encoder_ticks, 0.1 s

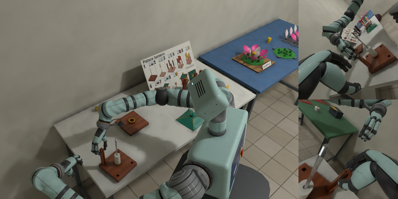R joints 86 17 -60 62 117 -73 -2, 529 126 136, -18 8 -98, 20 98 4, 24, tips 13 21 104, 18 58 105, 4 57 105. L joints 51 46 -1 71 144 -124 -22, 544 283 179, 2 -34 -94, -6 94 -34, 40, tips 13 -13 104, 18 -65 105, 4 -66 105. Torso joints 219. Base. Camera -27 749 1167, 34 -68 -66, -89 -46 2
3028,2246,1370,2748,3384,1218,2025,24,13,21,104,18,58,105,4,57,105,2623,2574,2042,2861,3689,632,1798,40,13,-13,104,18,-65,105,4,-66,105,219,0,0,2048

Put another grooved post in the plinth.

3039,2251,1374,2754,3392,1209,2036,30,13,18,104,18,60,105,4,60,105,2623,2574,2042,2861,3689,632,1798,40,13,-13,104,18,-66,105,4,-65,105,219,0,0,2048
